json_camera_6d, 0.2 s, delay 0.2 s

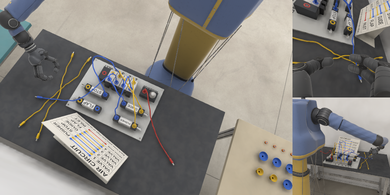R -559 -133 1204, 37 71 59, -33 70 -63, 40, tips 0 -32 158, 15 30 160, -15 30 160. Base. Camera 1251, 10 -32 -94
{"arm": {"position": [-0.559, -0.133, 1.204], "rotation": [0.867, -0.036, -0.498, -0.334, 0.700, -0.631], "gripper": 0.040, "thumb": [0.000, -0.032, 0.158], "index": [0.015, 0.030, 0.160], "middle": [-0.015, 0.030, 0.160]}, "base": [0.000, 0.000, 0.000]}

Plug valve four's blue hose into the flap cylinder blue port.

{"arm": {"position": [-0.600, -0.102, 1.203], "rotation": [0.967, 0.047, -0.250, -0.182, 0.813, -0.554], "gripper": 0.040, "thumb": [0.000, -0.032, 0.158], "index": [0.015, 0.031, 0.160], "middle": [-0.015, 0.031, 0.160]}, "base": [0.000, 0.000, 0.000]}
